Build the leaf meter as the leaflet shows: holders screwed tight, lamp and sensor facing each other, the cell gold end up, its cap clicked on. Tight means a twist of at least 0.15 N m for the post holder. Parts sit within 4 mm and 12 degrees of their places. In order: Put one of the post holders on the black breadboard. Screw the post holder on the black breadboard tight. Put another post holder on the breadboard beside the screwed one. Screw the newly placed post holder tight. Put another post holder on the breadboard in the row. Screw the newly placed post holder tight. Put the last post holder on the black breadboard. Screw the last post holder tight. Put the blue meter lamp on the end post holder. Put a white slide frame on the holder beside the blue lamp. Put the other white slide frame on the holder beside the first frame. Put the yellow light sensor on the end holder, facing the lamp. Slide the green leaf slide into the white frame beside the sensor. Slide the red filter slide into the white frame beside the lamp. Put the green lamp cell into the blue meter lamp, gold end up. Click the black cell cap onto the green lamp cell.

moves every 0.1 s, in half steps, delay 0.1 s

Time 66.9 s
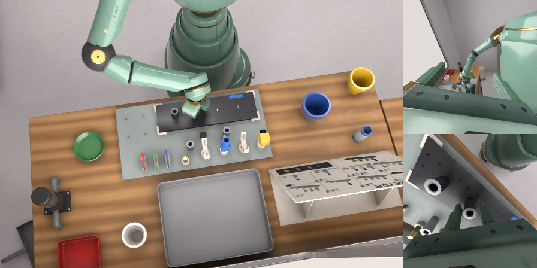C573 R498830374499600501525500597037e431749385 L577711421405507469475542587110e631749497

R499500502500382500500
R499500502500384500500
R500498500500384500500
R500498500500384500500e503490493
R500500500500384500500
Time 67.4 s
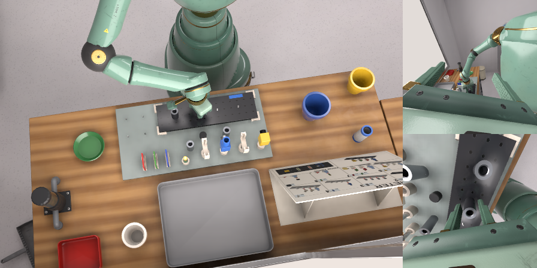C573 R498830374499600501423499564037e432748384 L577711421405507469475542587110e631749497

R500500500500384500500
R499500502502384501500
R499498502501384498500
R500498500501384498500
R500500500500384500500
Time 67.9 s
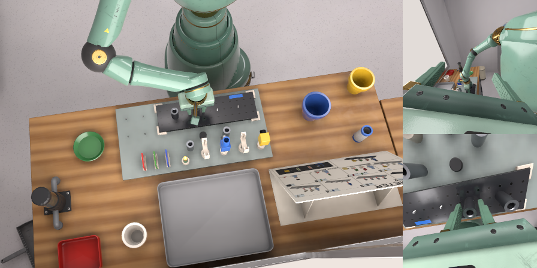C573 R498830374499600501409499459037e432747383 L577711421405507469475542587110e631749497

R500500500500384500500
R499498502501384498500
R499498502501410498500
R500500500500456500500
hold
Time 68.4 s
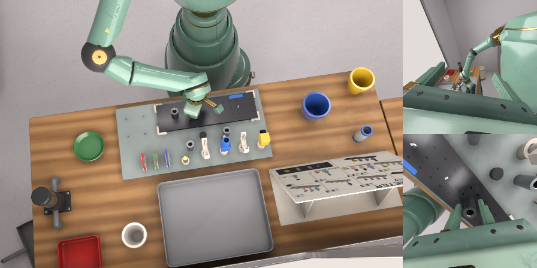C573 R498830374499600501471500404037e433746383 L576711421405507469475542587110e631749497

hold
R499498502500502500463
hold
hold
R500500500
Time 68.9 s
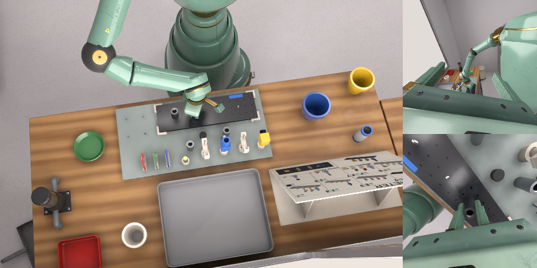C573 R498830374499600501471500404024e433746382 L577711421405507469475542587110e631749497

R500500500500508500500
R500500500500548500500
R500500500500592500500
R500500500500610500500
R500500500499612502500
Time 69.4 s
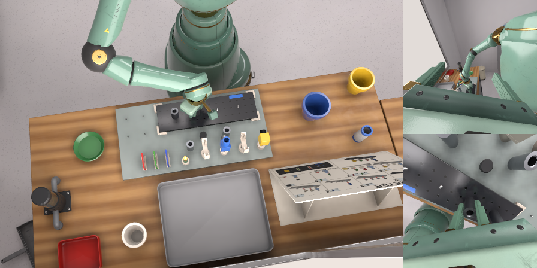C573 R498830374499600501423500436024e432747383 L577711421405507469475542587110e631749497

R500500500499612502500
R500500500499614502500
R500500500499614502500
R498500499499612502500
R498500499499612502500
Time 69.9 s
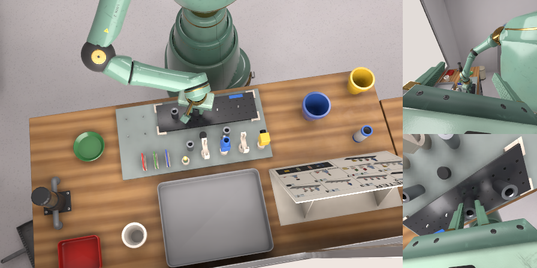C573 R498831374500600501407499538024e432748384 L577711421405507469475542587110e631749497

R498500499499614502500
R498500499501614503500e504498497
R498500499501612503500
R498500499501612503500
R498500499501614503500
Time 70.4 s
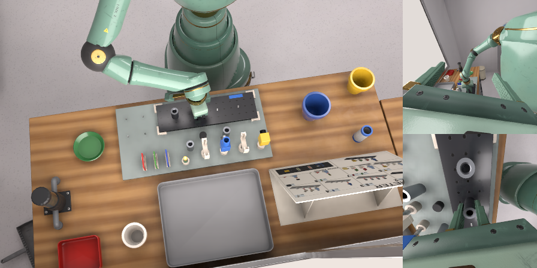C573 R498831374500600500490500600024e431748384 L577711421405507469475542587110e631749497

R497500501501614503500
R497500501501612503500
R497500501502612501500
R499500502502614501500
R499500502502614501500
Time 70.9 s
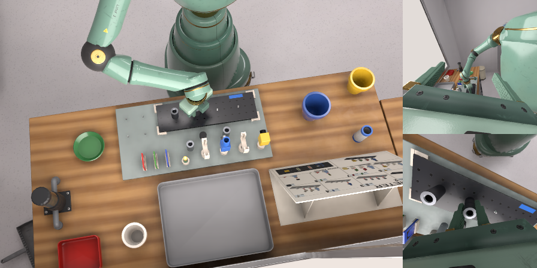C573 R498831374499600500584501555024e431750385 L577711421405507469475542587110e631749497

R499500502502612501500
R499500502502612501500
R499500502502608501500
R500500500502578501500
R498500499500542500500
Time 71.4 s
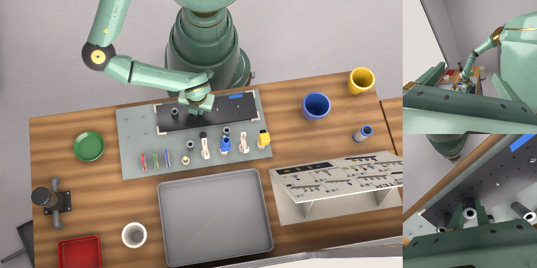C573 R498831374499600501593501464024e431751386 L576711421405507469475542587110e631749497

R500500500499518502500
R500500500499506502500
hold
hold
R500500500500502500515
hold
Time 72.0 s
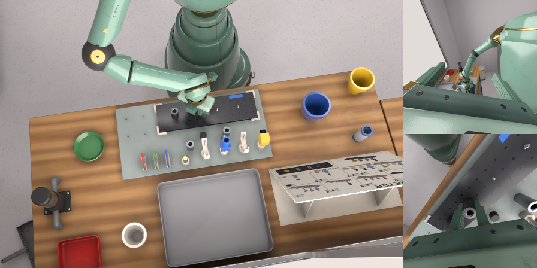C573 R498831374499600501590501457029e431751386 L576711421405507469475542587110e631749497

R500500500499502502500
hold
hold
hold
R497484501
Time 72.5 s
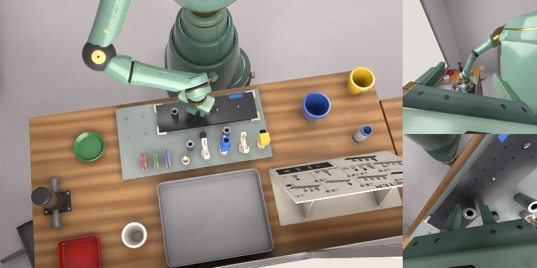C573 R498831374499600501590501456039e431751386 L577711421405507469475542587110e631749497

R497468501
R499456502
R500452500500494500500
R498460486500468500500
R495474473502440501500
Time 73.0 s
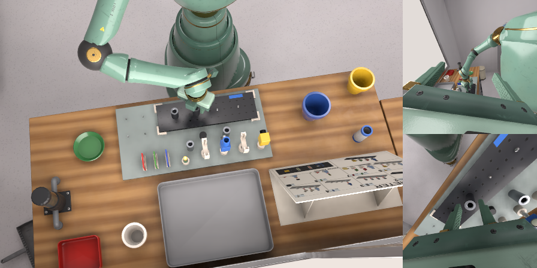C573 R498821373499600500592501461039e429746384 L577711421405507469475542587110e631749497

R494484466502422501500
R493492463500412500503
R494494462500410500500
R492496461500408500500
R492498461500408500500
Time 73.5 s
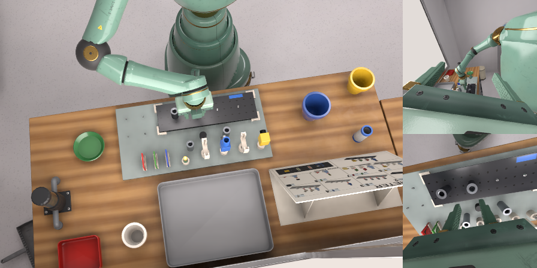C573 R496818363499600501593501537042e430744383 L576711421405507469475542587110e631749497

R494498462500410500500
R494500462500410500500
R495500460500408500503
R494502462500408500500
R492506461498408499500
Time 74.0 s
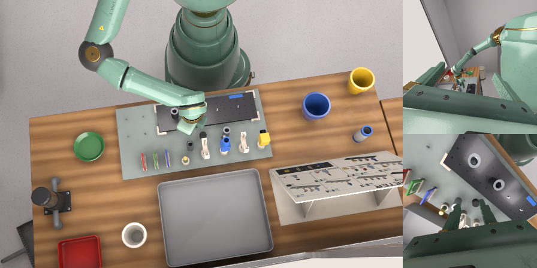C573 R495818352499600501531499595045e432745382 L577711421405507469475542587110e631749497

R494510462498410499500
R494514466500418500500
R496518476500440500500
R498518486498464499500
R499512493498484499500
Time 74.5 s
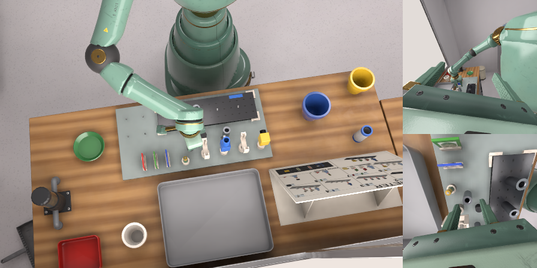C573 R493822344499600501461498592045e436747382 L577711421405507469475542587110e631749497

hold
R499502502
hold
hold
hold
